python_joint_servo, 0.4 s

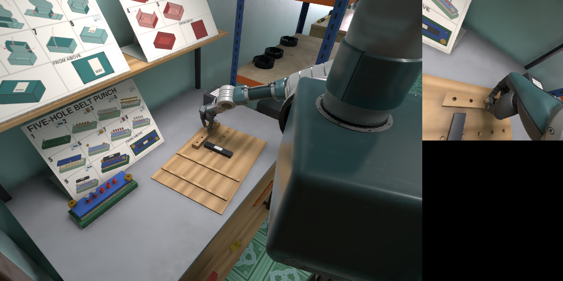R joints -31 66 10 91 37 -40 52, 394 -565 64, 0 0 -100, 81 -58 0, 3, tips 15 33 124, 16 58 125, 7 44 65, -10 41 58, -21 40 52. Torso joints 813. Base. Camera 141 264 736, 20 -73 -66, -96 -29 3
arm.servo_j([-0.546, 1.155, 0.168, 1.590, 0.643, -0.696, 0.900])
arm.gripper.move(0.003)
arm.move_thumb(0.015, 0.033, 0.124)
arm.move_index(0.016, 0.058, 0.125)
arm.move_middle(0.007, 0.044, 0.065)
arm.move_ring(-0.010, 0.041, 0.058)
arm.move_little(-0.021, 0.040, 0.052)
torso.move(0.813)
base.move(0.000, 0.000, 0.000)

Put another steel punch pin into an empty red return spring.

arm.servo_j([-0.694, 1.203, 0.349, 1.675, 0.713, -0.755, 0.892])
arm.gripper.move(0.000)
arm.move_thumb(0.016, 0.046, 0.120)
arm.move_index(0.018, 0.045, 0.120)
arm.move_middle(0.007, 0.045, 0.062)
arm.move_ring(-0.011, 0.044, 0.055)
arm.move_little(-0.022, 0.042, 0.051)
